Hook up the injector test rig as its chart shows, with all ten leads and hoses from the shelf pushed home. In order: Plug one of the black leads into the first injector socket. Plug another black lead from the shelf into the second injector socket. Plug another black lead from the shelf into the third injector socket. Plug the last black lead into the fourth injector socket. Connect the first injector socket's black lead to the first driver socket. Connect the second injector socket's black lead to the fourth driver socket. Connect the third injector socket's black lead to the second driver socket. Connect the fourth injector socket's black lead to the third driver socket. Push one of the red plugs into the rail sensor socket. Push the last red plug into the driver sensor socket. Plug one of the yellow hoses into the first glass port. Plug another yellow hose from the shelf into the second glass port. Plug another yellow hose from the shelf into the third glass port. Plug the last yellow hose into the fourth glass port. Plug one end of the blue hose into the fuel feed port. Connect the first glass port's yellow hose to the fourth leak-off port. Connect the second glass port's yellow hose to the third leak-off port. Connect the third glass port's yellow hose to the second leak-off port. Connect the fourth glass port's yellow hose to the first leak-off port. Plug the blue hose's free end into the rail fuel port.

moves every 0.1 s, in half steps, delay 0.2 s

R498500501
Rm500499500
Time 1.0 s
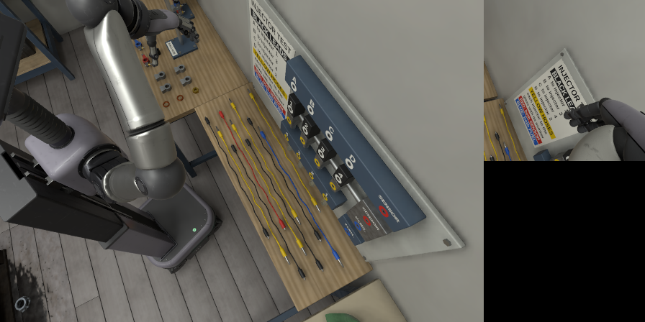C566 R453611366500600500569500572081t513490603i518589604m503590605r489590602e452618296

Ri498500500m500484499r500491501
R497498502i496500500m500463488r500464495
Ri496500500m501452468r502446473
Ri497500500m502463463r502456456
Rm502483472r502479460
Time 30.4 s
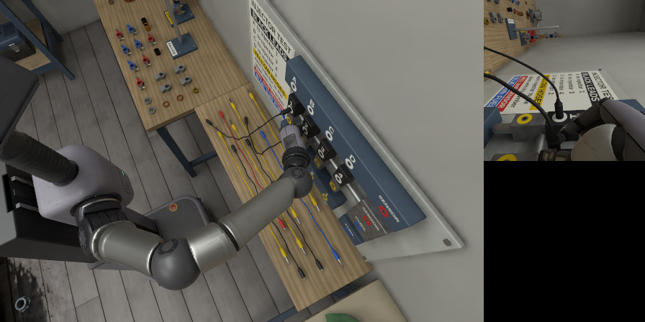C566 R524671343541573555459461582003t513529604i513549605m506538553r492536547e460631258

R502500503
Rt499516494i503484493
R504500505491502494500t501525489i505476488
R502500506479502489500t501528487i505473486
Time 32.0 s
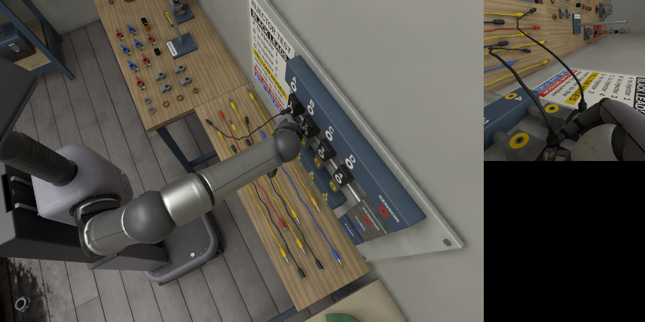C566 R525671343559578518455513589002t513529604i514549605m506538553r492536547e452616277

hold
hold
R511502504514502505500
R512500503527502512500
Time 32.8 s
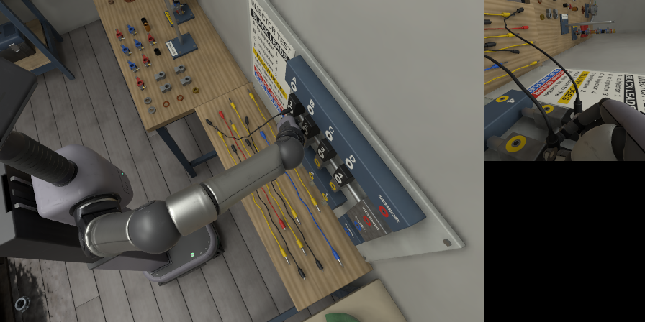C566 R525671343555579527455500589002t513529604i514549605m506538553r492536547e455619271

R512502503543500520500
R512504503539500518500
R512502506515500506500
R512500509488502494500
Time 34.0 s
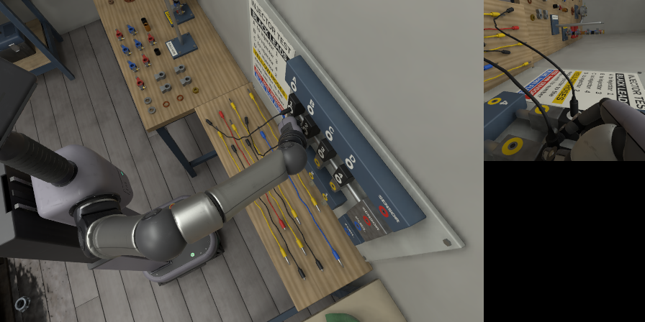C566 R525671344554579528455499589002t515529604i514549605m506538553r492536547e456620271

R517502502531500514500
R518504501540502520500
R517504502543502520500e529546455
R517504502543500520500t498528487i504473485
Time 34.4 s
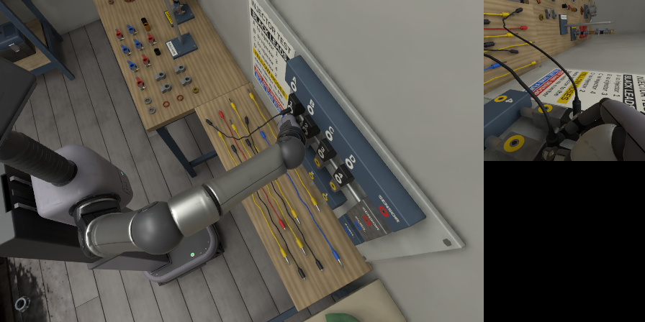C566 R525671344555579528455500589002t515529604i514549605m506538553r492536547e456620271

R515504504542500519500
R517504502539500518500
R515504504528502514500
hold
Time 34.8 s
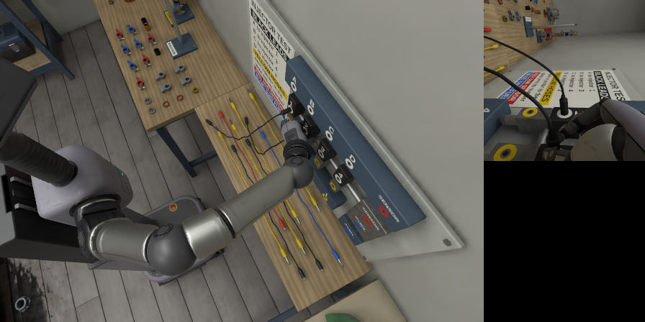C566 R526671344545576547457472586002t514529604i514549605m506538553r492536547e460628263

hold
hold
R504502505t499521491i503479490
R500502503t499507498i501492498
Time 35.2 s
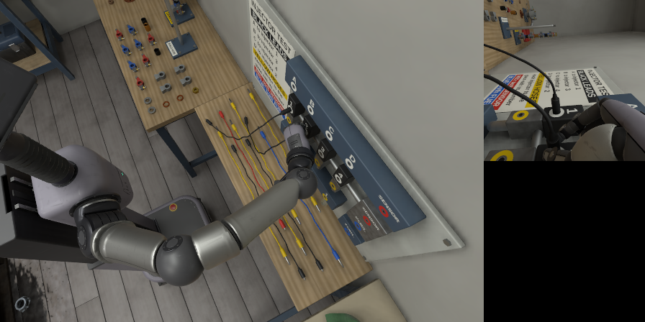C566 R526671343540572556459459582002t514529604i514549605m506538553r492536547e462632260

Rt500499500i500501500
R500498500t500498500i500502500
R493486490t500497500i500503500
R483472478t500497500i500503500
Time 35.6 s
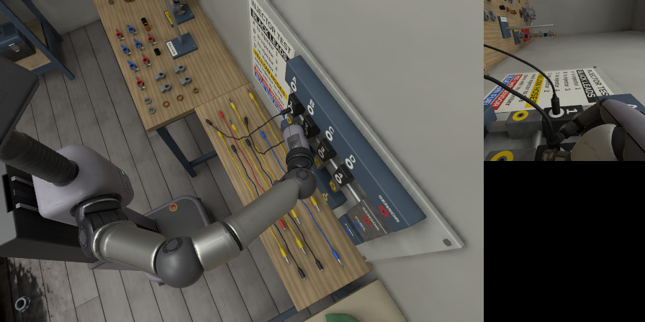C566 R526671343541572556459459582004t514527605i514550605m506538553r492536547e461632259

R482460466488510501500
R486456458480520503500m500499503r500499502
R494460459471530505500t499499500i499501500m500500505r500498505
R499466463469534506500m500500505r500498505
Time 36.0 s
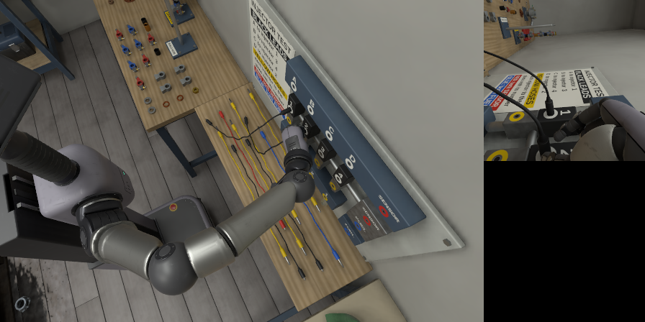C566 R525667339542574553462462584009t514524605i514553605m506538553r492536547e459629256

R503472465468534507500t499500500m499500505r500498505
R506474465468534507500m499499504r500499504
R506480465466534505500i499500500
R506486465468536504500m500500503r500500502
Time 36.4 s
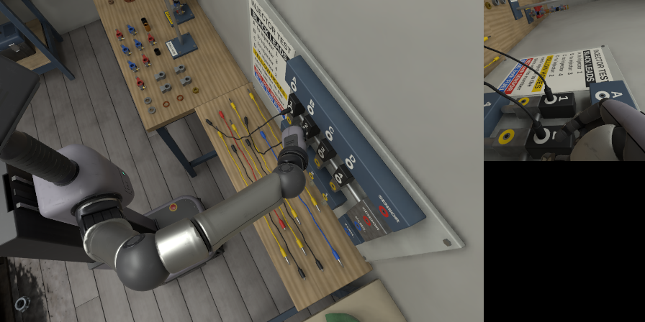C566 R525661332547583529481477595009t513524605i513554605m505537559r492534553e450618258

R505494466470536503500m500500502
R503502465470536503500
R503512465470536503500
R503522465471536502500
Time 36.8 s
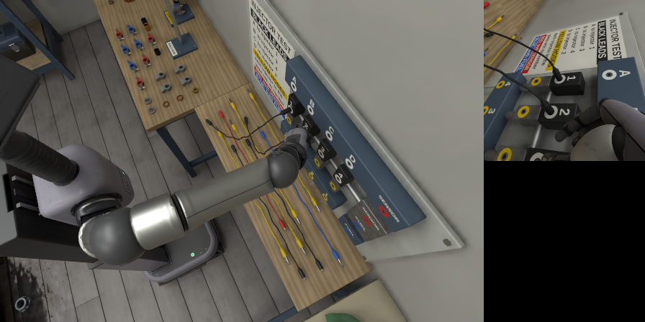C566 R526660324548588503502495600009t513524605i513554605m505537562r492534555e442609267

R502534466470536500500
R502544466470538500500
R502556466472538499500
R501564464473538498500
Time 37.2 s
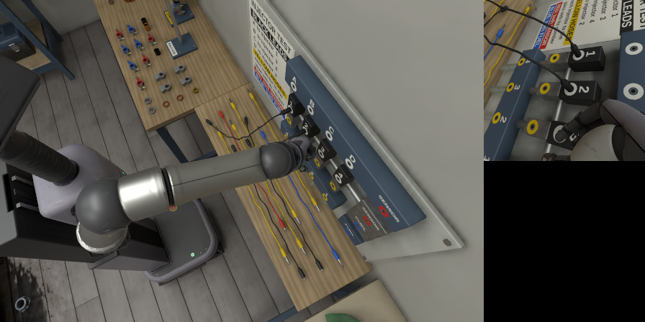C566 R527664317545587478523513596009t513524605i513554605m505537562r492534555e437605279

R501572459475538497500
R501580452476540495500
R500588444478542494500
R501594439478542491500
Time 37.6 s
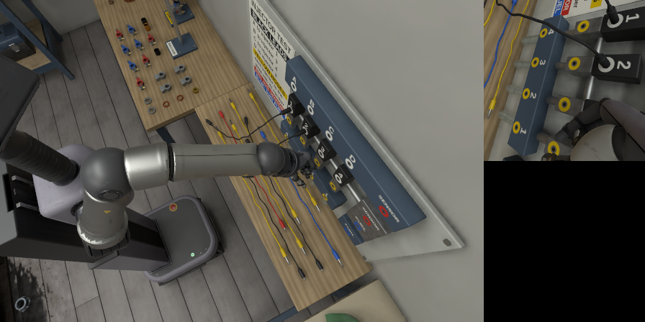C566 R527676309537581455545527585009t513524605i513554605m505537562r492534555e435605293

R501600432483540491500
R500602424486538488500
R500602417492534486500
R498600411497532482500
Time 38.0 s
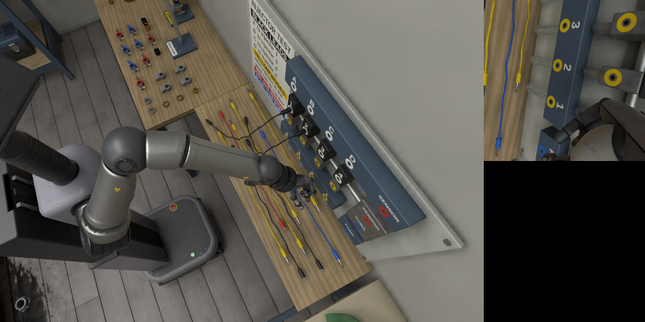C566 R528692298527573437566534568009t513524605i513554605m505537562r492534555e437612307

R495596408503528480500
R493594402509524478500
R491588399513520475500e570520417
R489586396519516473500e573516382
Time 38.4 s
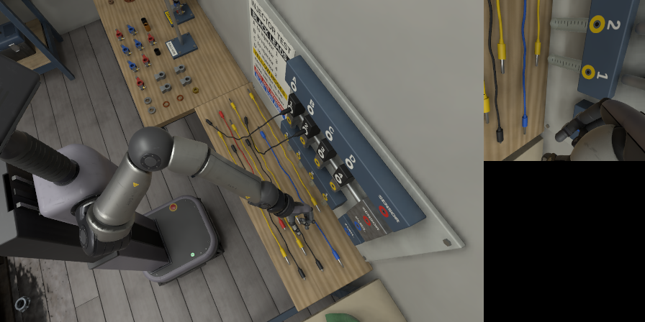C566 R527710282522570432580527553009t513524605i513554605m505537562r492534555e445621311

R490580397519514473500e570522364
R491574406518510474500e561536368
R497560427513508480500
R500542450509504488500
